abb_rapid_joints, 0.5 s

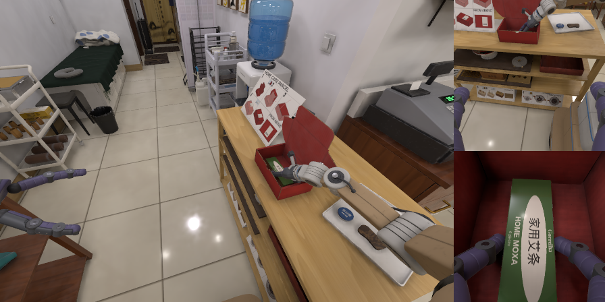R joints 20 33 -19 70 -24 -30 134, 553 -399 24, 71 3 -71, 4 -100 0, 50, tips 0 -33 146, 0 33 146. L joints 40 63 -19 112 -70 29 148, 375 221 334, 16 -87 -47, -98 -19 1, 126, tips 0 75 146, 0 -74 147. Torso joints 568. Base. Camera 97 -22 653, 70 -20 -68, -27 -96 0
T_ROB_R: MoveAbsJ [19.8,32.9,-18.8,70.4,-23.7,-30.2,134.1], vmax, fine, tool0;
T_ROB_R: g_MoveTo 49.6;
T_ROB_R: Set_thumb [0.0,-33.2,146.2];
T_ROB_R: Set_index [0.0,33.0,146.5];
T_ROB_L: MoveAbsJ [40.2,62.6,-18.6,111.7,-70.5,28.8,148.4], vmax, fine, tool0;
T_ROB_L: g_MoveTo 126.1;
T_ROB_L: Set_thumb [0.0,74.6,146.0];
T_ROB_L: Set_index [0.0,-74.1,146.5];
Set_torso [567.7];
Set_base [0.0,0.0,0.0];

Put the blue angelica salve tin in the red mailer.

T_ROB_R: MoveAbsJ [12.0,38.7,-10.1,92.4,-34.7,-41.3,146.1], vmax, fine, tool0;
T_ROB_R: g_MoveTo 72.4;
T_ROB_R: Set_thumb [0.0,-45.0,146.3];
T_ROB_R: Set_index [0.0,44.4,146.5];
T_ROB_L: MoveAbsJ [40.2,62.6,-18.6,111.7,-70.4,28.8,148.4], vmax, fine, tool0;
Set_base [-0.1,-0.1,0.0];
